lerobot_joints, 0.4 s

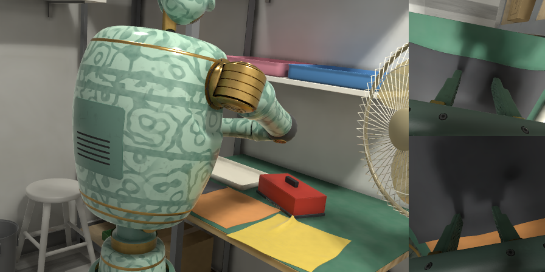R joints 76 1 -101 96 -145 99 -8, 344 69 21, -1 1 -100, 97 -22 -1, 50. L joints 61 57 -81 120 89 -95 -10, 380 243 20, 0 -1 -100, 98 -22 0, 50. Torso joints 281. Base. Camera -775 -789 519, 78 58 -22, 61 -79 8
{"right_j1.pos": 75.8, "right_j2.pos": 0.9, "right_j3.pos": -100.5, "right_j4.pos": 96.2, "right_j5.pos": -145.2, "right_j6.pos": 98.6, "right_j7.pos": -8.1, "right_grip.pos": 45, "left_j1.pos": 61.1, "left_j2.pos": 57.1, "left_j3.pos": -81.1, "left_j4.pos": 120.3, "left_j5.pos": 88.9, "left_j6.pos": -95.0, "left_j7.pos": -10.0, "left_grip.pos": 46, "t1.pos": 281.4, "forward.pos": 0.0, "left.pos": 0.0, "turn_left.pos": 0.0}

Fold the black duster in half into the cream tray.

{"right_j1.pos": 75.2, "right_j2.pos": 0.6, "right_j3.pos": -100.8, "right_j4.pos": 95.3, "right_j5.pos": -145.4, "right_j6.pos": 98.0, "right_j7.pos": -8.2, "right_grip.pos": 45, "left_j1.pos": 60.6, "left_j2.pos": 56.8, "left_j3.pos": -81.2, "left_j4.pos": 119.8, "left_j5.pos": 88.2, "left_j6.pos": -94.5, "left_j7.pos": -10.3, "left_grip.pos": 46, "t1.pos": 281.4, "forward.pos": -0.1, "left.pos": 0.1, "turn_left.pos": 0.0}
